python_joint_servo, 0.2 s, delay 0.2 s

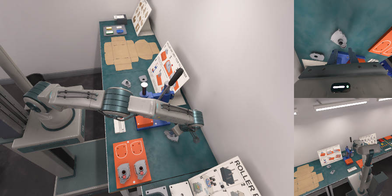R joints 32 69 28 58 -14 72 -126, 659 -159 93, -17 28 -94, -90 -43 4, 34. Torso joints 599. Camera 398 -526 888, 16 62 -77, 98 -22 2
arm.servo_j([0.557, 1.207, 0.492, 1.008, -0.253, 1.255, -2.203])
arm.gripper.move(0.034)
torso.move(0.599)

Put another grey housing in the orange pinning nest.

arm.servo_j([0.544, 1.269, 0.507, 0.980, -0.268, 1.230, -2.279])
